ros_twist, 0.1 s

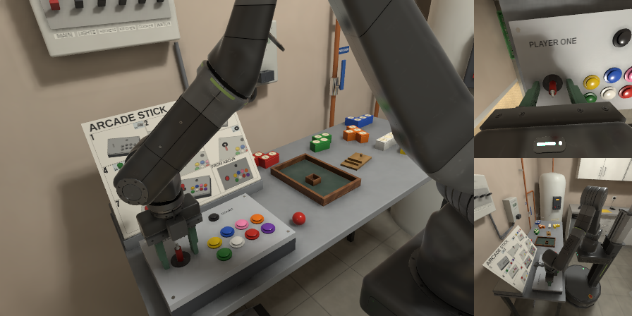R 419 373 872, -1 0 -100, 0 -100 0, 54. Base. Camera -24 470 1305, 77 -45 -46, -54 -84 -9

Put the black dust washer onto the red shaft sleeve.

twist: {linear: {x: -0.006, y: -0.020, z: 0.134}, angular: {x: 0.02, y: -0.03, z: 0.17}}
gripper: {position: 0.054}
cmd_vel: {linear: {x: 0.000, y: 0.000}, angular: {z: 0.00}}
